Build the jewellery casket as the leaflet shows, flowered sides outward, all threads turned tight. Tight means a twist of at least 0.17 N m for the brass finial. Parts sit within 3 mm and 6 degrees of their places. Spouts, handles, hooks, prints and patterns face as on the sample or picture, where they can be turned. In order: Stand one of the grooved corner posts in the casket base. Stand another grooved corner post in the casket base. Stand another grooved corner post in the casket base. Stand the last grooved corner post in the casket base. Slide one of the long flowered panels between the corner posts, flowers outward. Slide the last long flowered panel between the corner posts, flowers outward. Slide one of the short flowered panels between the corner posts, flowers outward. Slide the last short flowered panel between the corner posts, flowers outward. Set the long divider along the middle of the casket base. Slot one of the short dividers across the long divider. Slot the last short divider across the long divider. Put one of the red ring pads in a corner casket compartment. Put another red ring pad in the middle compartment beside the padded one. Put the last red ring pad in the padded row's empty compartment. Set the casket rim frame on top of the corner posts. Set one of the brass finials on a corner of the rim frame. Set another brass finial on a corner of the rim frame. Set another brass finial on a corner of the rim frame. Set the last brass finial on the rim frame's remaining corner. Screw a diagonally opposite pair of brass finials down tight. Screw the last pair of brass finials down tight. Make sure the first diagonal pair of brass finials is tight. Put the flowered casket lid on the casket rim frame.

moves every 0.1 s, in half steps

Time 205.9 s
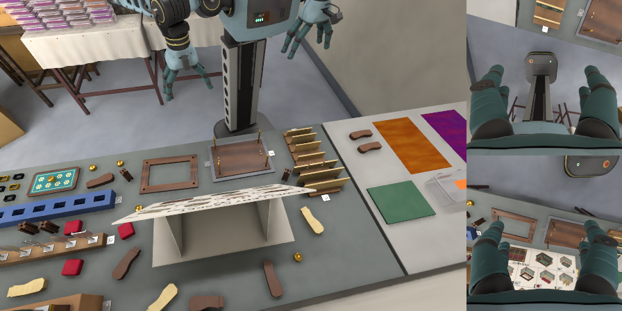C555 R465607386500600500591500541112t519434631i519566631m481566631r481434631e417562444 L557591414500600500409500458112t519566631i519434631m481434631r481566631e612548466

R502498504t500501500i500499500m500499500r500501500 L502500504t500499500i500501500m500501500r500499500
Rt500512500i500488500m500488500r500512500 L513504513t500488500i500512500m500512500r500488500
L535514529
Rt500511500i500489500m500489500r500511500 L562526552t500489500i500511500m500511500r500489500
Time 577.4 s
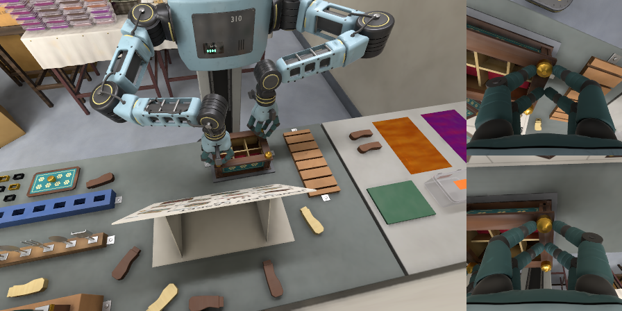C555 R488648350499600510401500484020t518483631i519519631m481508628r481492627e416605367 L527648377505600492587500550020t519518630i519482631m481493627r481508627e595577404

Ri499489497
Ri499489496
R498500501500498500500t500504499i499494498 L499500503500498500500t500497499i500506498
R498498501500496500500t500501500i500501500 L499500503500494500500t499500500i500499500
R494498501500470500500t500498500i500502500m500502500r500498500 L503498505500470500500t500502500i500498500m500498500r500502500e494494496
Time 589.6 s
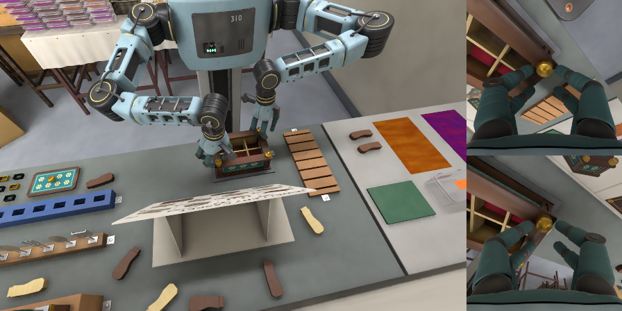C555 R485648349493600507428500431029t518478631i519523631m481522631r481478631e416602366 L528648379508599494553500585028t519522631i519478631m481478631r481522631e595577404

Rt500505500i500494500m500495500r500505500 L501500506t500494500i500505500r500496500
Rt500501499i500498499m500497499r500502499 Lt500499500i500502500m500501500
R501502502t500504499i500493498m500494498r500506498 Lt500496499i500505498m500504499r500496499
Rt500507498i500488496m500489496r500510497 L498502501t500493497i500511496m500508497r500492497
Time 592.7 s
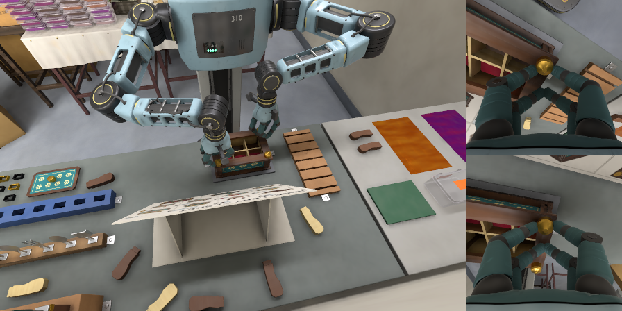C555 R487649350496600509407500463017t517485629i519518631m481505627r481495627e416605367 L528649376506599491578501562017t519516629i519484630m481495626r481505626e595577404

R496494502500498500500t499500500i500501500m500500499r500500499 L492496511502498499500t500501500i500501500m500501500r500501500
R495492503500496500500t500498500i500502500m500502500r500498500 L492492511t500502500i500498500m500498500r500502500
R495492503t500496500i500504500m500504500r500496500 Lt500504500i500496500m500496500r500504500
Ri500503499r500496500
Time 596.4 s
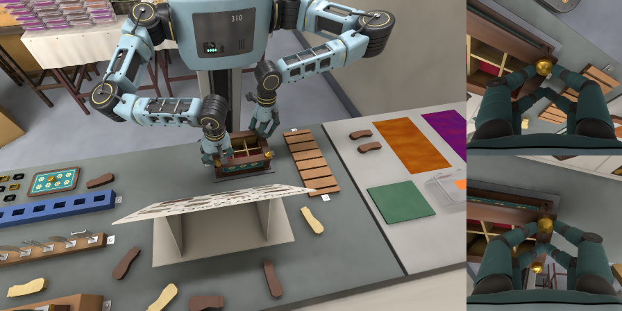C555 R487649350497600509406500467017t517485629i519518631m481505627r481495627e416605367 L528649376506599491578501562017t520516629i519483630m481495627r481505627e595576404

hold
hold
R496504502
hold
R496500502t501513495i500475489m500484491r500516491 L492502511502502499500t499485494i500523490m500516491r500484491
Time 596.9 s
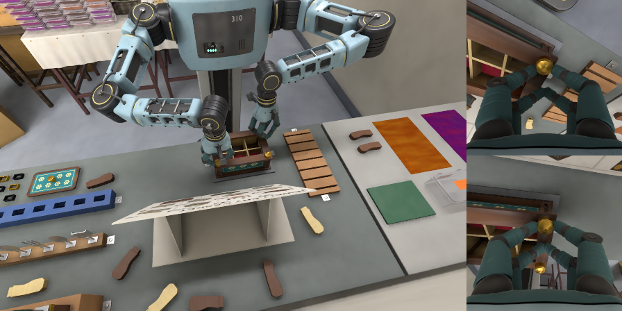C555 R487649350497600509405500470017t518485629i519518631m481505627r481495627e416605367 L528649376506599490580501560017t520516629i519483630m481495627r481505627e595576404

R496494502500498500500t499500500i500499500m500501500r500501500 L492496511502500499500t501500500i500499500m500501500r500501500
R495492503500496500500t500498500i500502500m500502500r500498500 L492492511502498499500t500502500i500498500m500498500r500502500
R495492503t500496500i500504500m500504500r500496500 Lt500504500i500496500m500496500r500504500
Rt500497500i500504500m500503500r500496500 Lt500504500i500496500m500496500r500503500
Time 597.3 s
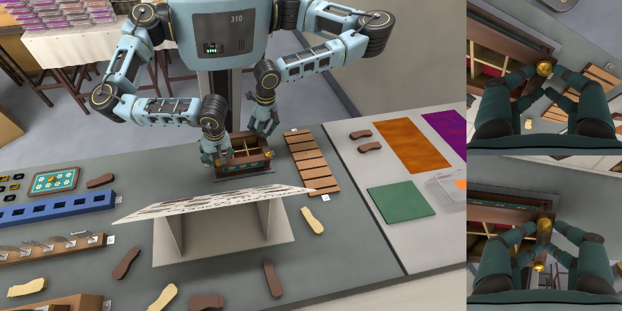C555 R487648350497600510405501468024t518481629i519522631m481508627r481492627e416605367 L527648377506599491579501561024t520520630i519480631m481492627r481508627e595576404

Rt500498500i500503500r500497500
Ri500500499 Lt500501500i500499500m500492501r500507501
Rm500508502r500492502 Li500499500m500490502r500510502
Rt501499501i500499500m500511503r500490503 Lt499501501m500490503r500510503
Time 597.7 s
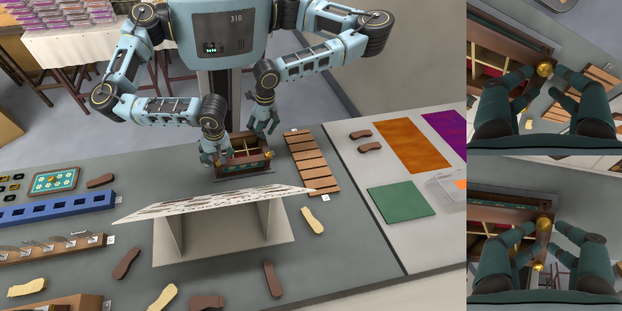C555 R487648350497599510405500468027t518480630i519523631m481513628r481487628e416605367 L527648377506599491580500561028t520522630i519477631m481484629r481516629e595576404

Rt501498502i500501501m500511503r500490503 Lm500492502r500508502
R499500503498490501500t501498501m500508502r500493502 L500500504500486500500t499501501m500495502r500505502
R496500500498472501500i500501500r500495501 L504500507500460500500t499501500m500496501r500504501
R495498498500458500500t500499500 L506500508500438500500
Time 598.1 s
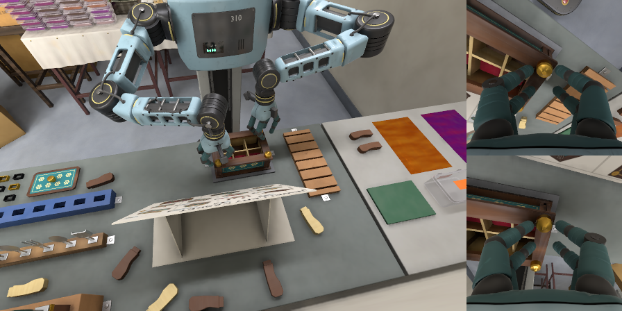C555 R486648350496600509409500460030t519477631i519524631m481522631r481478631e416604367 L528648378507599492571500570030t519523631i519477631m481478631r481522631e595576404

R492498497500448500500m500502500 L507500510500426500500
R493500499500456500500t500504500i500495500m500495500r500504500 L504500509500436500500t500496500i500504500m500505500r500495500
R496500500500472500500m500495500 Lm500505500r500495500
Rt500505500i500495500 L500500504500484500500t500496500i500504500r500495500
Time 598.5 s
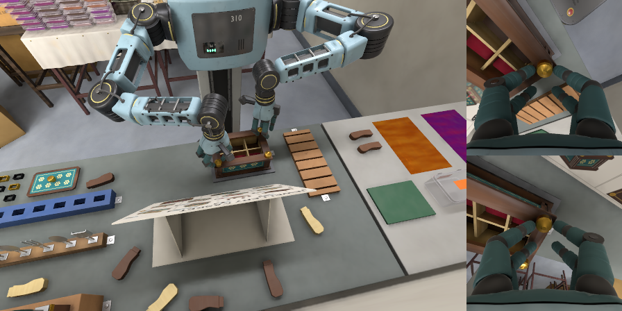C555 R485648349494600508420500440023t519480631i519520631m481519631r481480631e416604367 L528648379509599495544500590024t518520631i519480631m481481631r481519631e595577404

Rt500502500i500498500m500499500 Lt500496500i500504500m500504500r500496500
R501502502t500503499i500495498m500496499r500504499 Lt500499500i500502500
R499504503t500505498i500490497m500491497r500508497 L501504502t500496499i500507498m500506498r500494498
R499506503500502500500t500507497i500487495m500488496r500511496 L501506502t500493497i500512496m500510496r500490496
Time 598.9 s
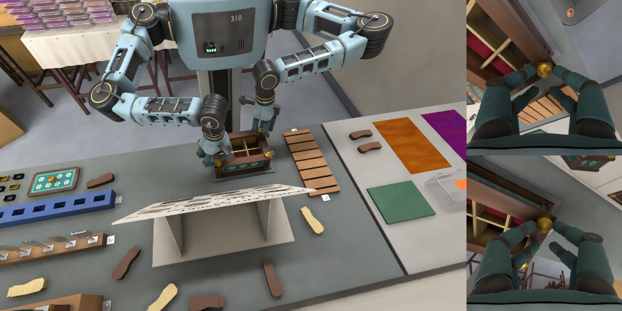C555 R485649349494600508421500439020t519482630i519518631m481513629r481486629e416604367 L528649379509599495544500590021t518519631i519481631m481485630r481514630e595577404

R499506503 L501508502500502500500t500492497m500510496r500490496
R501506502t500508498i500487496m500494498r500507498 Lt500491498i500513496m500509497r500491497
R501506502r500503499 Lt500492498
Lm500503499r500497499
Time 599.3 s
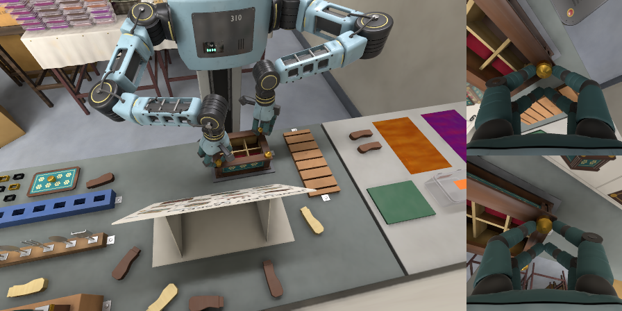C555 R485649349494600508420500440019t519482630i519518631m481507627r481493627e416604367 L529649379509599495544500590020t518518630i519482631m481493627r481507628e595577404

Lm500502499
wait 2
Rt500515494i500476489m500489494r500511494 L498506501t500485495i500524490m500512494r500488494
R498506501t500524488i500463479m500476484r500524485 Lt500476488i500537479m500524484r500476484
R498506501501502502500t500527485i500459473m500472480r500528480 Lt500472485i500541473m500529479r500472479
Rt500527486i500458473m500473480 L501506502t500471484i500542472r500471478
Ri500458472 L501506502500502500500t500472485m500528479
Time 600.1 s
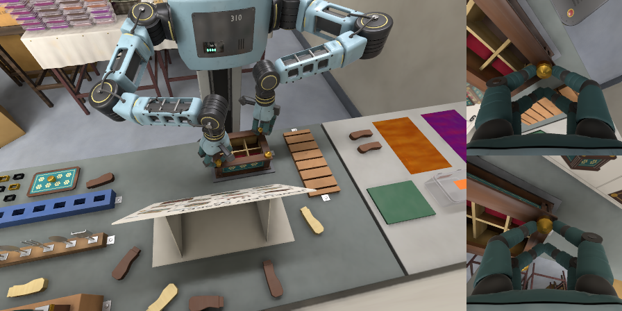C555 R486649349494600508420500440018t519484629i519518631m481505626r481495626e416604367 L528649379509600495544501590018t518517630i519483630m481495627r481505627e595578404

hold
R498504501500504500500 L500506500500504500500
R499504503500508500500 L500506500501508497500
R501504502500518500500 L499506498501518497500
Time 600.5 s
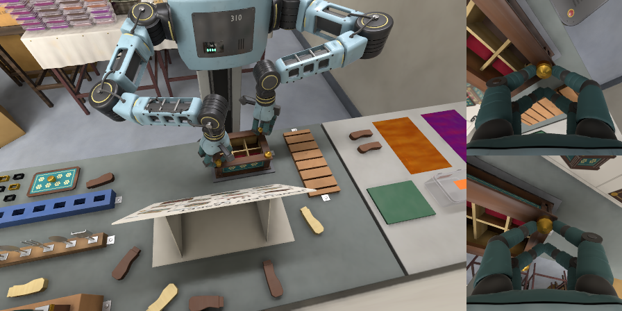C555 R486649350495600507419500442017t518484629i519518630m481505626r481495626e416604367 L528649379508600495546501589018t519517630i519483630m481495627r481505627e595578404

R502504504500528500500 L498506496501528497500
R504504503501540502500e500502500 L497506495500542500500
R504504504501548502500 L496506496500550500500e497494499
R506504504501554502500 L494506496500556500500
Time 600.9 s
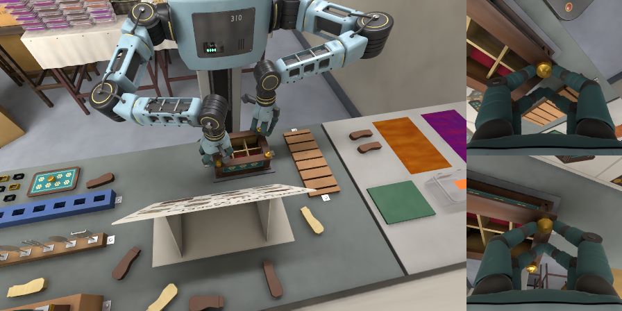C555 R486649350496600509409500458017t517485629i519518631m481505626r481495626e416605367 L528649378507600493562501578018t519516630i519482630m481495627r481505627e595577404

R505504502500554500500 L490506498499554498500
R503504501500540500500 L489506501501540497500
R500504500500524500500 L489506505502524499500
hold
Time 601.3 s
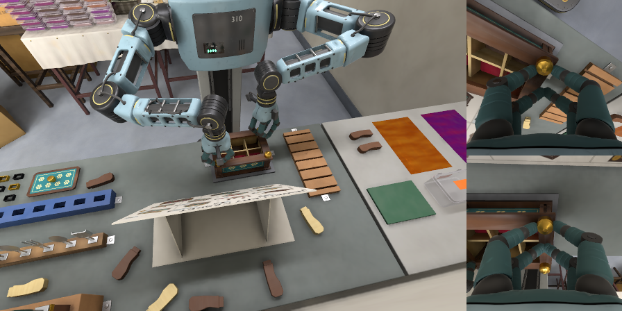C555 R488649350499600509402501481017t517485629i519518631m481505626r481495626e416606367 L528649376506599491578501562017t519516629i519483630m481495627r481505627e595576404

hold
hold
L492500511504502498500t500479490i500533481m500522485r500478485
L492494511504498498500t500492498i500512496m500508496r500492496
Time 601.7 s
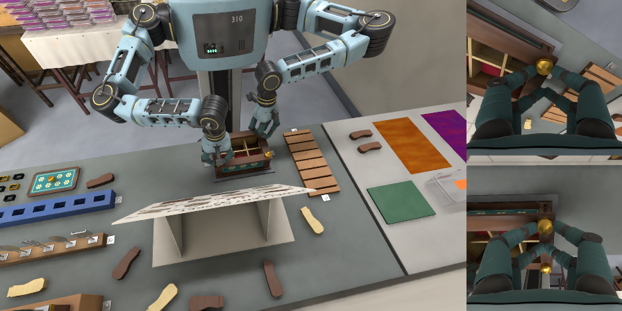C555 R488649350499600509402501482017t517485629i519518631m481505626r481495626e415606368 L528649376506599491579501562017t519516629i519483630m481495627r481505627e595576404

Rt502525488i499458471 Lt500501500i500499500m500499500r500501500
Ri499458471 L492494511502500499500t500503500i500497500m500497500r500503500
Ri499458471 Lt500505500i500495500m500495500r500504500
Ri498458471
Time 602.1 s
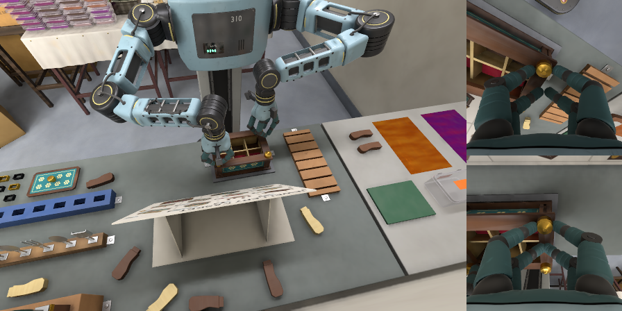C555 R488649350499600509402501482017t518484629i519518631m481505626r481495626e415606368 L527648378506599492578500563026t519521630i519479631m481491627r481509627e595576404

Ri498458471 Lm500496501r500504501
Ri498458471 Lm500491502r500510502
Ri498458471 Lt500501501m500490503r500511503
Ri498458471 L499500503500496500500m500490503r500510503
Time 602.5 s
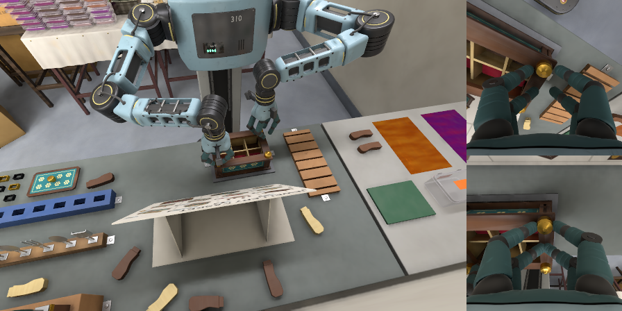C555 R488649350499600509402501482017t518484629i519518631m481505626r481495626e416606368 L527648378506599492578500562029t519523631i519477631m481482629r481518629e595576404

Ri498458471 L502498504500470500500t500501501r500507502
Ri498458471 L505498506500442500500m500496501
Ri498458471 L507500510500420500500
Ri498458471 L508500512500418500500t500495500i500505500m500504500r500496500
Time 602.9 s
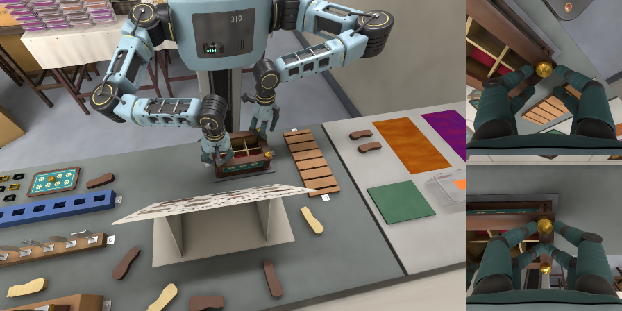C555 R488649350499600509402501482017t517484629i519518631m481505626r481495626e416606368 L528648379508599495553500585030t519523631i519477631m481478631r481522631e595576404

Ri498458471 L504500509500440500500
Ri498458471 Lt500495500i500505500
Ri498458471 Lt500499500i500501500m500500501r500499500
Ri498458471 Lt500497499i500506498m500504499r500496499
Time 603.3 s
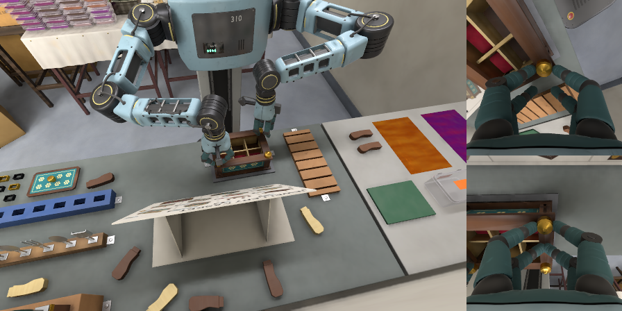C555 R488649350499600509402501482017t517484629i519518631m481505626r481495626e416606368 L529648379509600496536500593022t519519631i519480631m481481631r481518631e595577404

Ri497458471 L498502501t500493497i500510496m500509497r500491497
Ri497458471 L498504501t500492497i500513496m500512496r500489496
Ri497458471 L498506501i500512496
Ri497458471 L500506500500502500500t500491498i500513496m500506498r500494498
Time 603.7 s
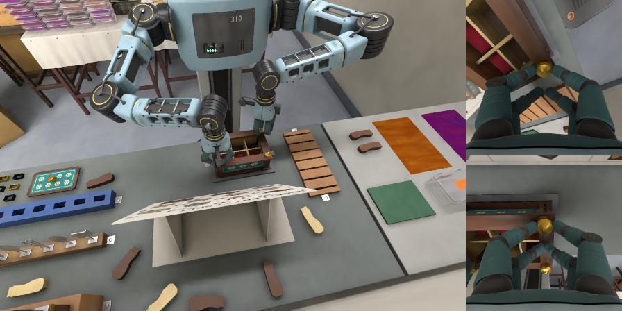C555 R488649350499600509402501482017t517484629i519518631m481505626r481495626e416606368 L529649379509600496536500593020t519518630i519482630m481492628r481508627e595577404

Ri497458470
Ri497458470
Ri497458470 Lt500492497
Ri497458470
Ri497458470
Ri497458470
Ri497458470 Lt500485494i500524490m500511494r500489494
Ri497458470 Lt500475488i500536479m500523485r500477485
Ri497458470 L500504500t500472485i500541473m500527480r500473480
Ri497458470 Lt500471484i500541473m500527480r500473480
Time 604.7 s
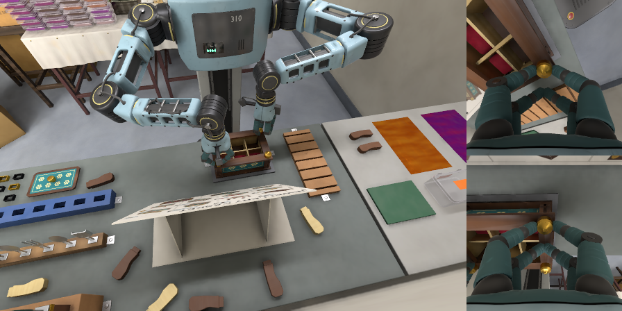C555 R488649350499600509402501482017t518484629i519518631m481505626r481495626e416606368 L529649379509600496536500593018t519517630i519483630m481495626r481505626e595578404

Ri496458470
Rt502525488i496458470 L498504501499502498500
Ri496458470
Ri496458470 L500504500500506500500
Ri496458470 L499504498500514500500
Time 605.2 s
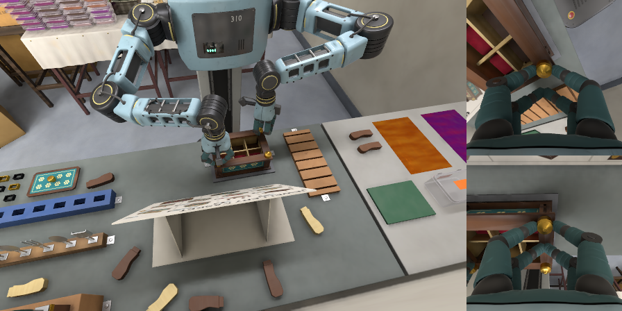C555 R488649350499600509402501482017t518484629i519518631m481505626r481495626e416606368 L529649379509600496538501592017t519516630i519483630m481495626r481505626e595577404

Ri496458470 L496504497500526500500
Ri496458470 L496504496499542498500
Ri496458469 L495504494501554497500
Ri496458469 L492504493501562497500e496492496
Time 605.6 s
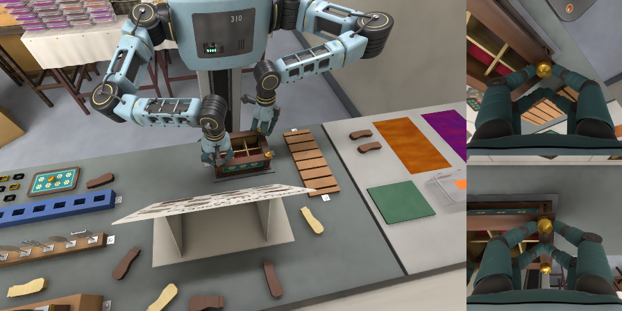C555 R488649350499600509402501482017t518484629i519518631m481505626r481495626e416606368 L529649378508599494559500581018t520516630i519483630m481495626r481505626e595577404

Ri496458469 L492504493500566500500
Ri496458469 L489504496500558500500
Ri496457469
Ri496457469 Lt499473486i501541473
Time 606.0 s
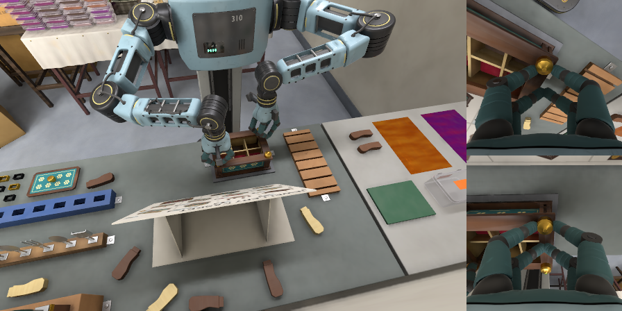C555 R488649350499600509402501482017t518484629i519518631m481505626r481495626e415605368 L528649376506599491579501562016t519516629i519484630m481495626r481505626e595576404

Ri496457469 L491502509
Ri496457469
Ri496457469 L492502511502504499500
Ri496457469
Ri496457469 Lt499479490i501532482m500521486r500479486
Ri496457469 L492498511502500499500t500492497i500512495m500508496r500493496
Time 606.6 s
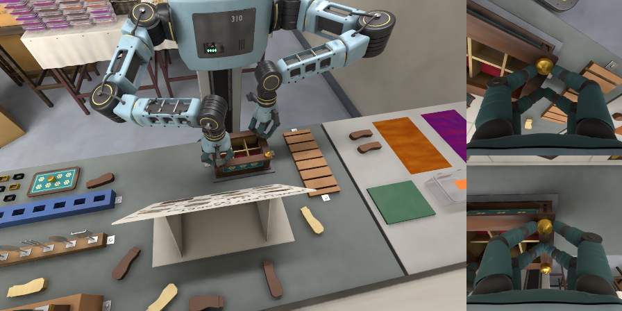C555 R488649350499600509402501482017t518484629i519518631m481505626r481495626e415605368 L528649376506599490579501561016t519516629i519484630m481495626r481505626e595576404

Ri496457469 L491494513504498498500t500501500i500499500m500499500r500501500
Rt501524489i496457469 L490492512503498501500t500503500i500497500m500497500r500503500
Ri496457469 L492494511503500501500t500504500i500496500m500496500r500504500
Ri496457469 Lm500497500
